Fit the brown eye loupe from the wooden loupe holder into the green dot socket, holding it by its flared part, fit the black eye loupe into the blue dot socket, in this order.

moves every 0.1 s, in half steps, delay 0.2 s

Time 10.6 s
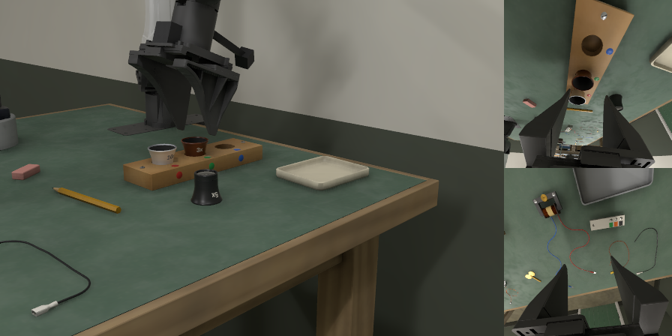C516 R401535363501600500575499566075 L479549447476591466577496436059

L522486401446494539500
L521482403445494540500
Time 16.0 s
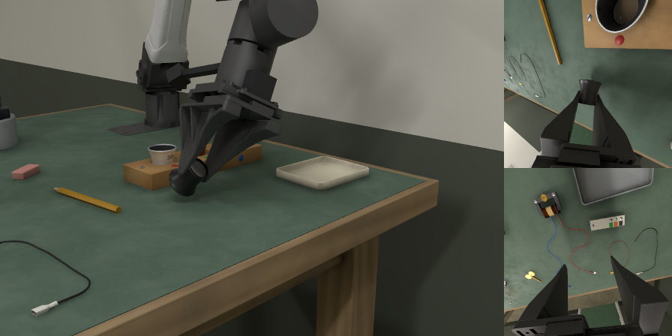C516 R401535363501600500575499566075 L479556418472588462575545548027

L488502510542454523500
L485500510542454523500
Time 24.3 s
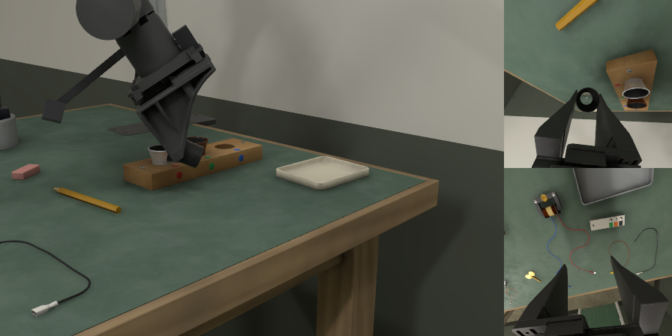C516 R401535363501600500575499566075 L476550430547588504486503599036

L503494573486510561500
L500494575486512561500
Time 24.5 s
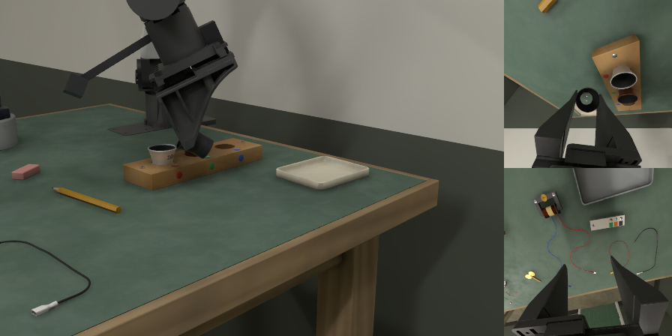C516 R401535363501600500575499566075 L478549437535594503485503599036

L498492577486512561500
L501492580487512560500
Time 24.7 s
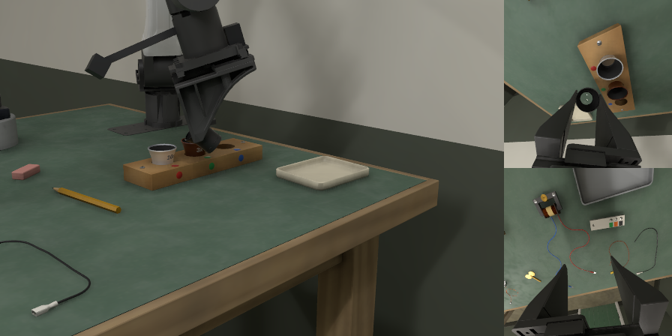C516 R401535363501600500575499566075 L480549443522598500484503599036

L500490585488510561500
L500490588490510560500
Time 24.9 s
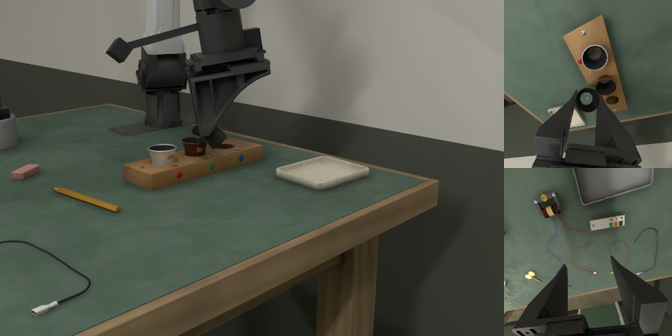C516 R401535363501600500575499566075 L482549450509600498483503599036

L496496581490508557500
L495502563492506550500
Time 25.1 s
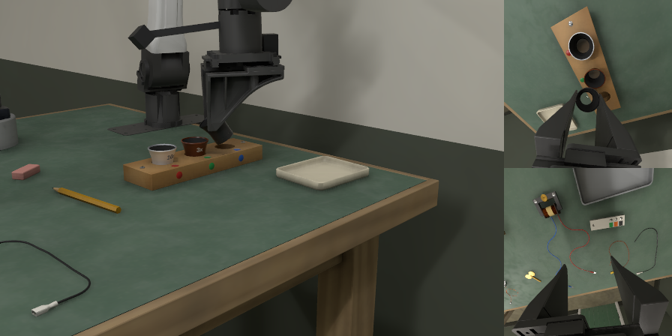C516 R401535363501600500575499566075 L484549458493600496482503598036

L495506538492504538500
L500510516493502526500
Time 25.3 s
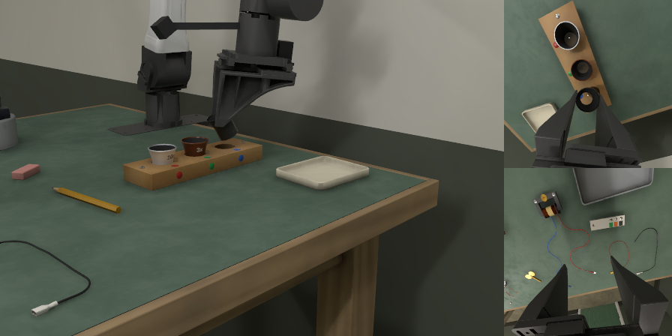C516 R401535363501600500575499566075 L485550463481598495481501598036

hold
hold
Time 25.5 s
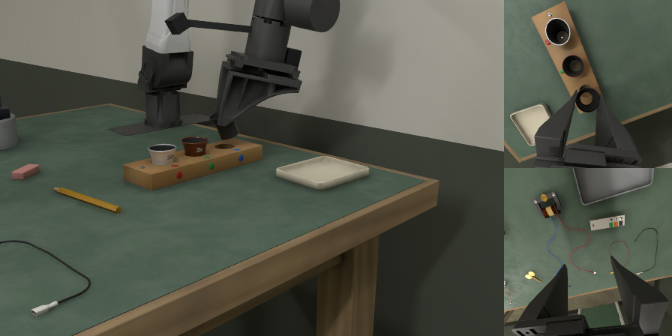C516 R401535363501600500575499566075 L485550465477597494481501598036

hold
hold
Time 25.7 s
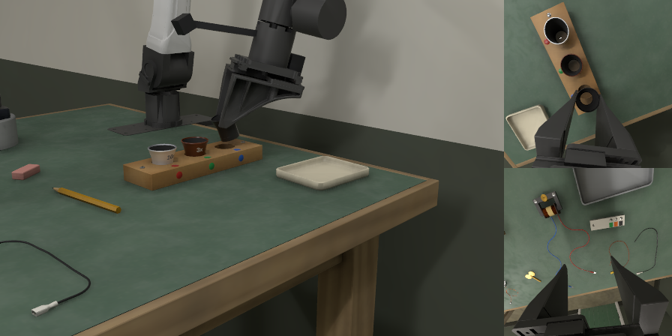C516 R401535363501600500575499566075 L485551465474596494481501598036

L495502491
L493506485498500501500
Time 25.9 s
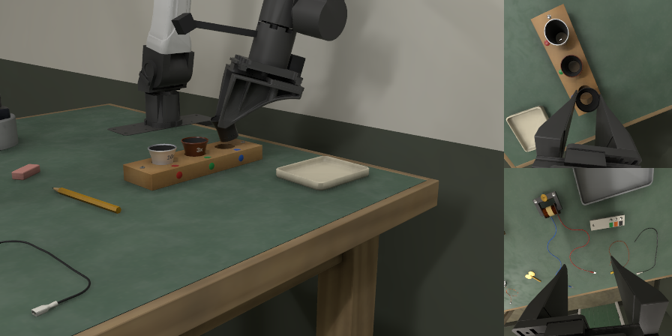C516 R401535363501600500575499566075 L485551465474596493482502598036

hold
L497504487498498501500
L500502490
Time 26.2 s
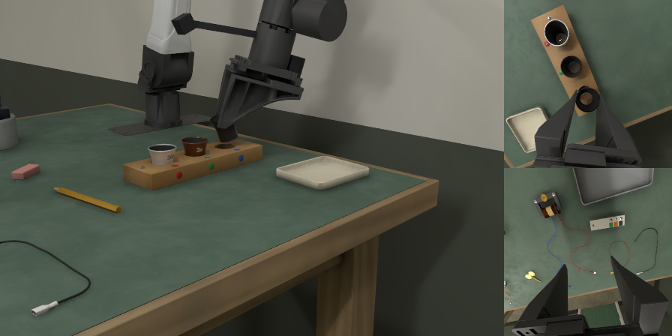C516 R401535363501600500575499566075 L484551464473596494482502598036

hold
hold
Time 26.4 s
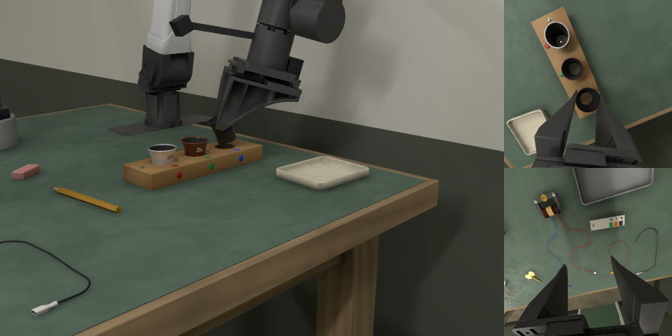C516 R401535363501600500575499566075 L484552464473596494482502598036

L502504493
L505508493
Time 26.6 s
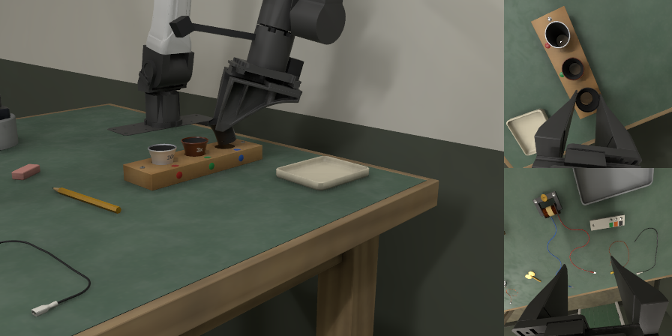C516 R401535363501600500575499566075 L484552463473596494482501598036

L504512492
L500512490496498501500
L492510491
